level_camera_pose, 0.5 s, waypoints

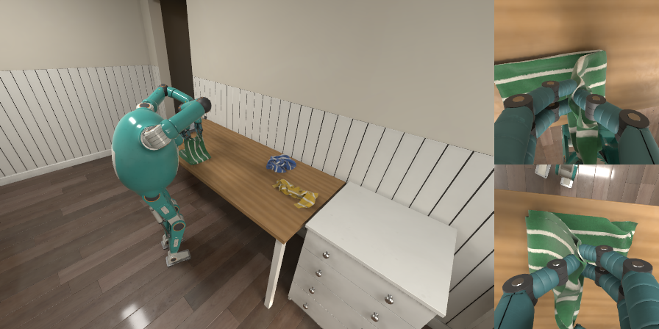R -437 678 1448, -6 100 6, -80 -9 59, 0, tips 0 -5 142, 12 9 144, -12 9 146. L -348 677 1548, 13 98 -13, 60 -19 -78, 0, tips 0 5 143, 12 -8 145, -12 -8 145. Base. Camera 1666, 2 52 85, 100 -5 0
R391669612494600506420491559000t500500500i500500500m500500500 L413669637513598487560481422000t500500500i500500500m500500500 B500500500

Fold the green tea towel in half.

R381677622493599507414490551000t500506498i500494498m500494498 L403677647516597484550478416000t500492496i500507497m500506498
